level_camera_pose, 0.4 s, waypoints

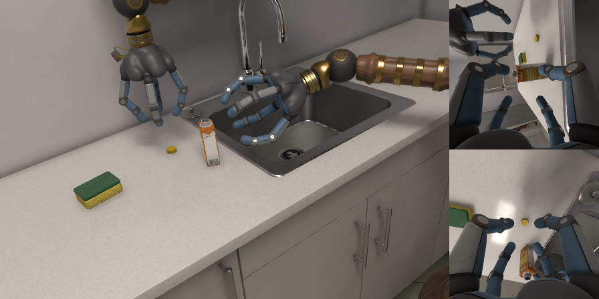R -228 407 907, 0 100 0, 99 0 15, 66, tips 0 -43 179, 43 0 179, 0 42 179, -42 0 179. L -25 419 845, -94 28 -21, 4 68 73, 90, tips 0 55 179, 54 0 179, 0 -55 179, -55 0 179. Camera 1435, -7 51 86, 99 13 0
R443602477500600500599500515066t500500500i500500500m500500500r500500500 L494605461406528479504568573090t500500500i500500500m500500500r500500500

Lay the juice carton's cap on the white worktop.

done
